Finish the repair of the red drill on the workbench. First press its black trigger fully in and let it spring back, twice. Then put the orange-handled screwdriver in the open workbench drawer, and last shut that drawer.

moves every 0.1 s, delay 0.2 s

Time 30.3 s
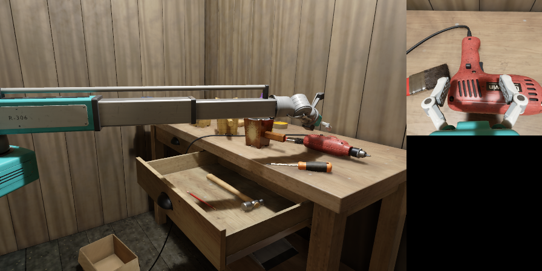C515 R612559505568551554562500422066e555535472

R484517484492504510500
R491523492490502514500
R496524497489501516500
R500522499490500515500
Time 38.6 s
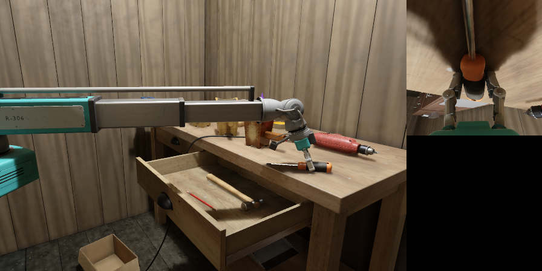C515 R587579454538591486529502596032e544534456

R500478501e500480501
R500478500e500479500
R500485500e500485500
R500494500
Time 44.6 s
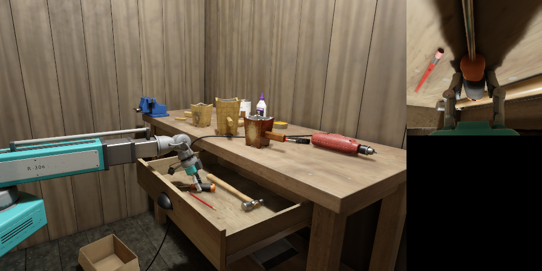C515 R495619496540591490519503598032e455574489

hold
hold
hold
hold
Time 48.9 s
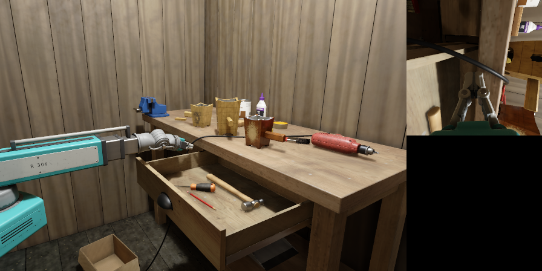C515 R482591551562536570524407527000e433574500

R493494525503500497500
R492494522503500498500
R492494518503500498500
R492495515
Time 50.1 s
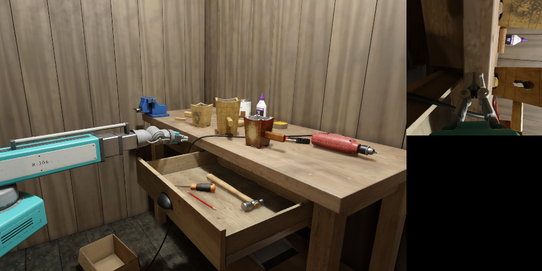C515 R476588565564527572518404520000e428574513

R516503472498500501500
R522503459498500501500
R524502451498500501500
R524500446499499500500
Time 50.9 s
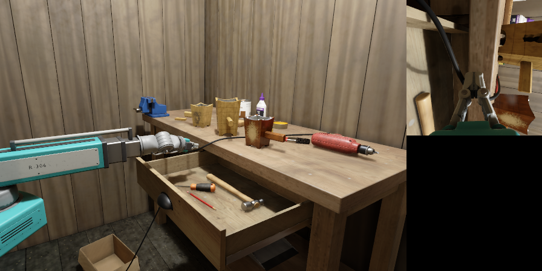C515 R492588528563528573516404523000e440574483

R515494443501500496500
R512495443501499496500
R510496442501499497500
R508497442501498498500
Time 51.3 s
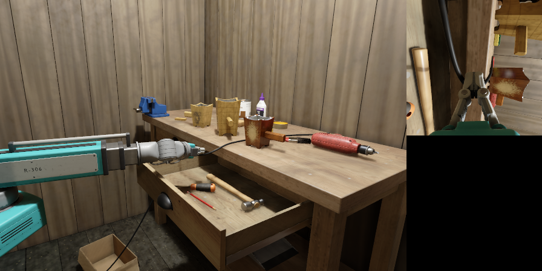C515 R499585502563522574510403521000e444574461

R506497442501498499500
R505498442501497500500
R503499442501497500500
R500500442501496501500
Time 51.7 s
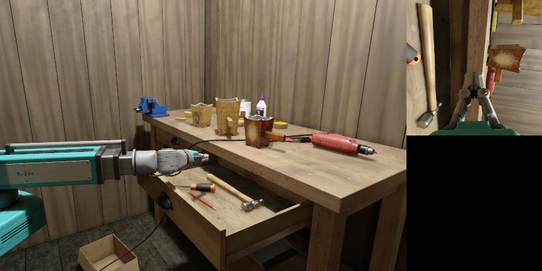C515 R501584479561520577508402519000e447574439

R497501443501496501500
R493501443501496502500
R487501444501495502500
R479500447501495503500
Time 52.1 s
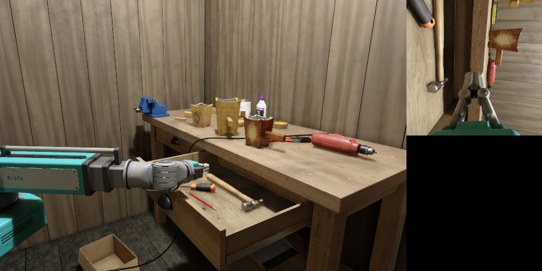C515 R499584450555519581508402518000e448574416

R472501451501494503500
R463501457501494504500
R458502462500494504500
R461507470497495504500
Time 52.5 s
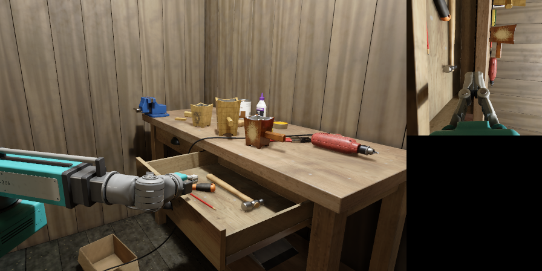C515 R485584429547519586510402516000e441574396

R470512478493497505500
R482516489491499504500
R493517497490500503500
R500512500493501502500
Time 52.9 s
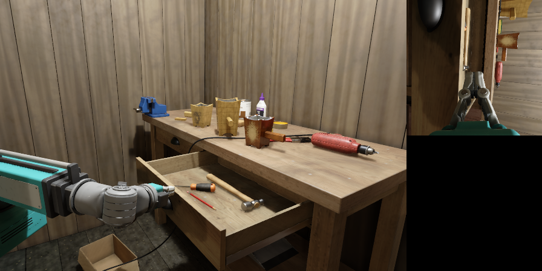C515 R474588421543528586514404524000e431574388

hold
hold
hold
hold
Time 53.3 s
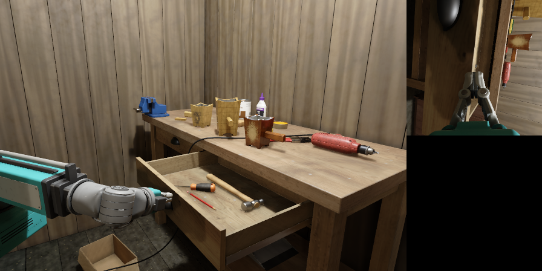C515 R474591420544534583515406530000e430574389

hold
hold
hold
hold
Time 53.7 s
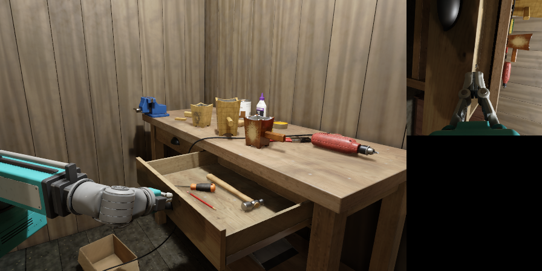C515 R474591421544534583516406530000e430574389

R500496500e500496500
R500490500e500490500
R500484500e500484500
R500479500e500481500
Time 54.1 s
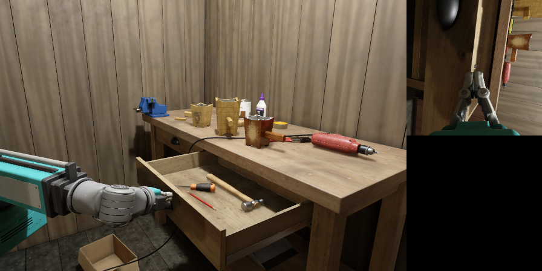C515 R474589421544534583516406530000e430572389

R500474501e500478499
R500471501e500478499
R500474500e500478499
R500475500e500478499
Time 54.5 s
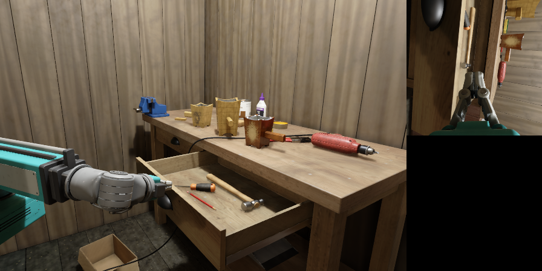C515 R474577421544532584515405529000e430563389

R500476500e500479499
R500475500e500478499
R500474500e500479499
R500474500e500479499
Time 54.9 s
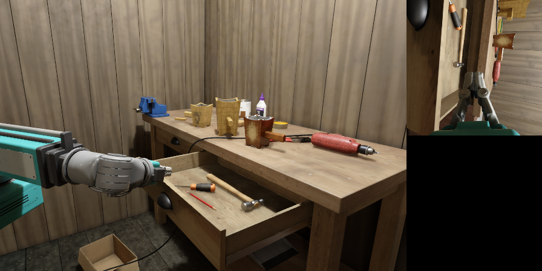C515 R474569421544532584515405529000e430553389

R500475500e500478500
R500476500e500478500
R500475500e500478500
R500477500e500479500
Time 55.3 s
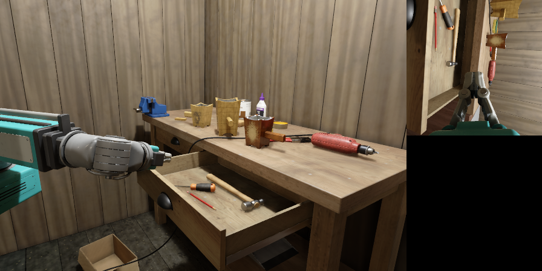C515 R474559421544532584515405529000e430543389

R500482500e501478501
R500489501e501486501
hold
R500500500
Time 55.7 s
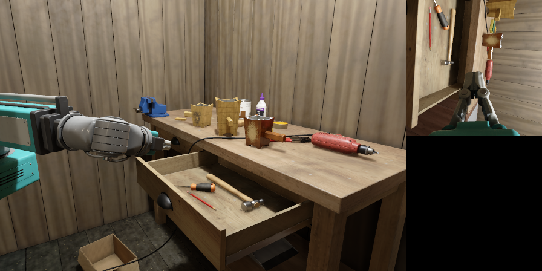C515 R474551421544534583516406530000e430534389

hold
hold
R504504514496500499532
R511508528492500498500
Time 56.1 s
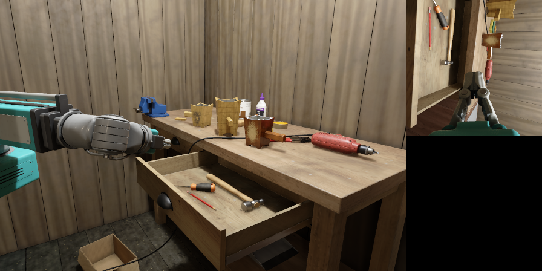C515 R474551421544534583516406530000e430535389

R511508527493501498500
R506504512
R501501501499500499500
hold
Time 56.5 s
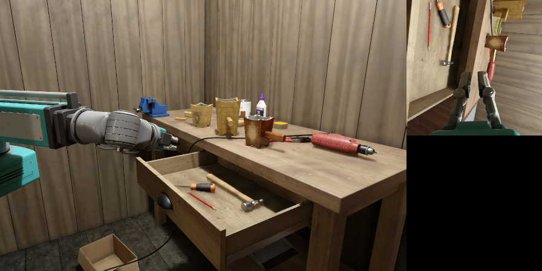C515 R478554430545540580514408538018e433535398

hold
hold
R508503513497501499500
R516507528493501498500
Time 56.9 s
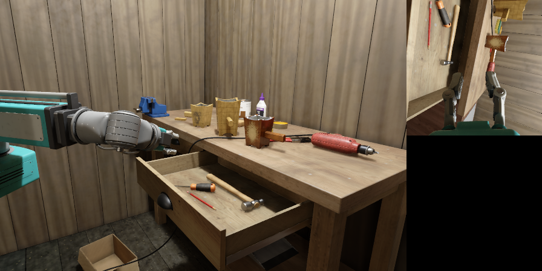C515 R478554430545540580513409539032e433535398

R524510541490501497500
R528512548488502496500
R528513552486502496500
R525512554486501496500
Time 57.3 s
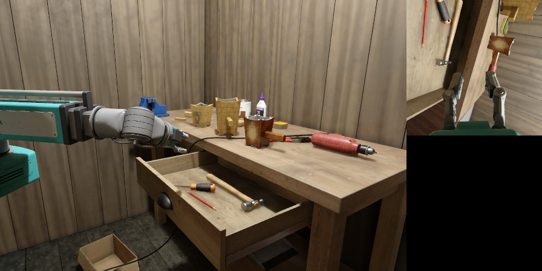C515 R488558446549548573510414550032e440535414

R522512555485501496500
R518512556484502495500
R513511557483502495500
R509510558483501495500
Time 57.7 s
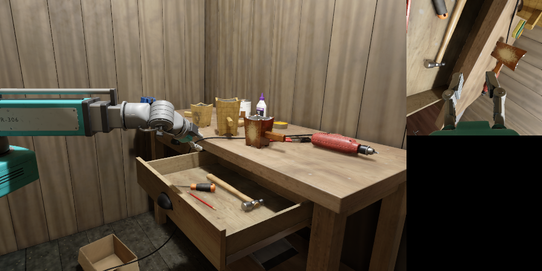C515 R498564473555561557505429571032e447535438

R506509558483501496500
R504509557484501496500
R502507555484501496500
R501506555483501496500
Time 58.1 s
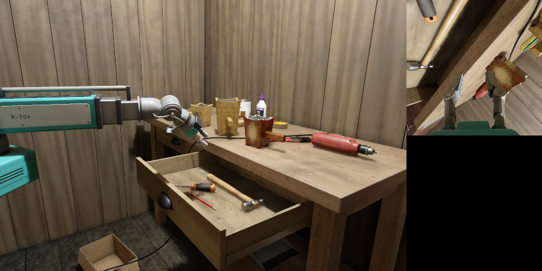C515 R500568496559569542502447585032e449534466

R500505555483500496500
R499504555483500497500
R499503554483500497500
R499501553484500497500
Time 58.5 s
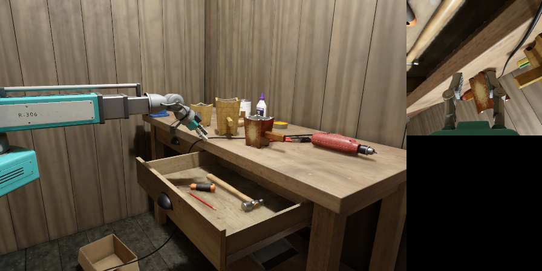C515 R500570520564574523501470595032e449534496

R500500547485501497500
R500500541487501498500
R500499533490500499500
R499499524493500499500
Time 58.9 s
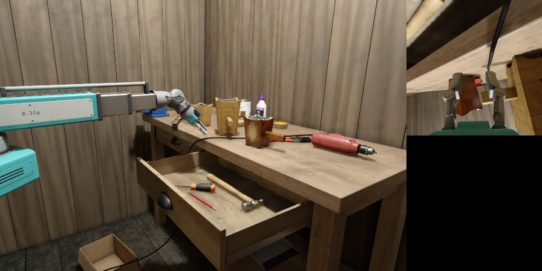C515 R500571541567574505501493600032e449534522

R499499513496500499500
hold
R500500500
hold
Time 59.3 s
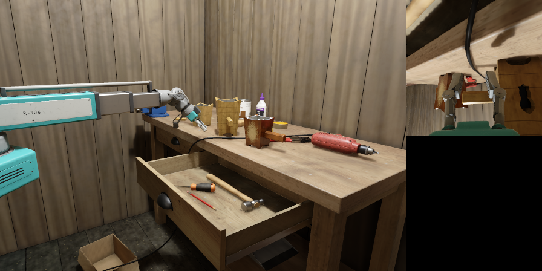C515 R500570548568573499501500600032e449534531

R500501500500500501500
R503504498500500504500
R506508496500500507500
R508511495500500510500
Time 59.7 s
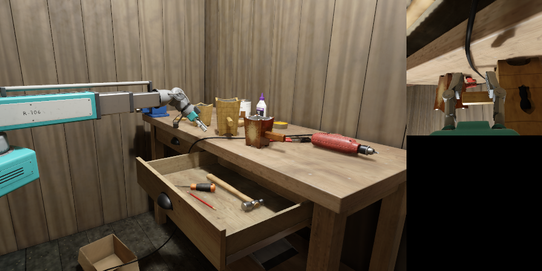C515 R500571547565576499501500600032e450534531

R509512495500500512500
R508512496500500513500
R506511497500500512500
R504509498500500511500
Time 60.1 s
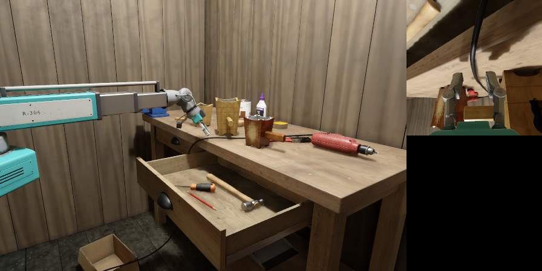C515 R504577546550587499501500600032e460534530

R503507500501500509500
R502505500500500507500
R501504500500500506500
R501502500
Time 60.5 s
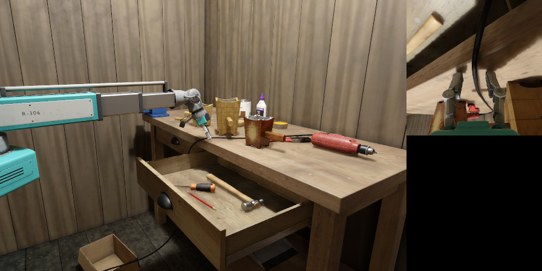C515 R505579545540592499501500600032e467534530

hold
hold
R500500500500500500468
hold
hold
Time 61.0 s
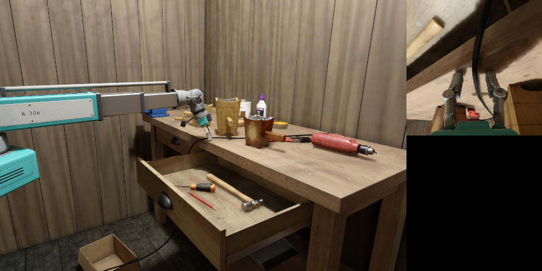C515 R505580545537593500501500600032e469534530

hold
hold
hold
hold
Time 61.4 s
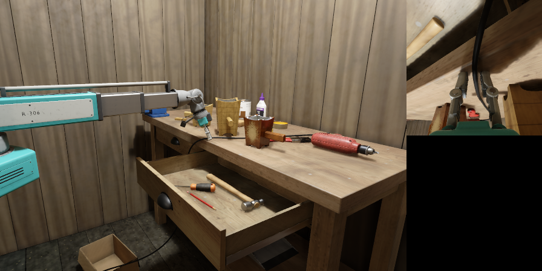C515 R505580545537593500501500600007e469534530

hold
hold
hold
hold
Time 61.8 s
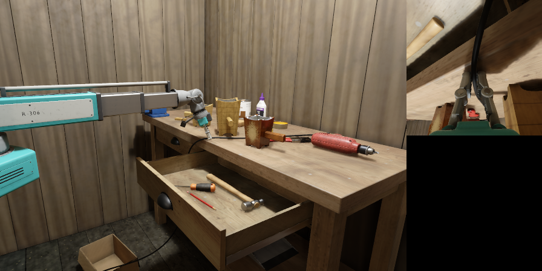C515 R505580545537593500501500600006e469534530

hold
R499500500
R498499504500501499500
R497498510500503497500
R495497515499505496500
R494497518499507496500
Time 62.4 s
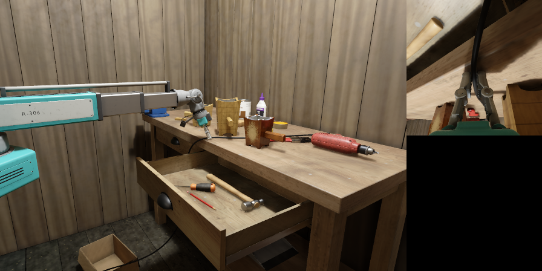C515 R504579548539592499503500600006e467534532

R493498520500507497500
R494500520501507499500
R494501519501507501500
R495501517501506502500
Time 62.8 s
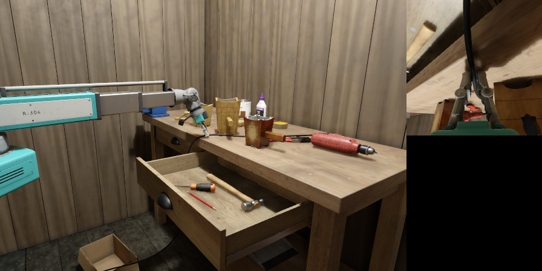C515 R501579557542591494515500599006e464534541

R496501514500505502500
R497501511500504502500
hold
hold
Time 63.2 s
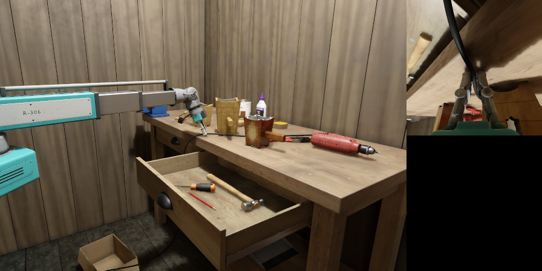C515 R500579562538592491521501598006e464534548

R500500500
hold
hold
hold
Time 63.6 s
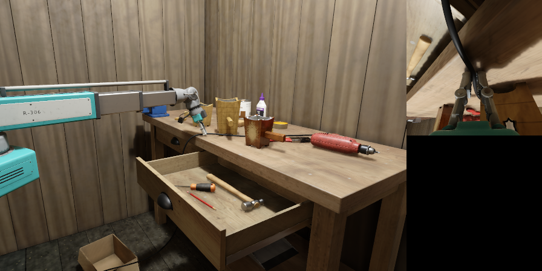C515 R500579562538592491521500598006e464534548

hold
R500500501500501500540
R500500501500501500540
R500500500500500499540
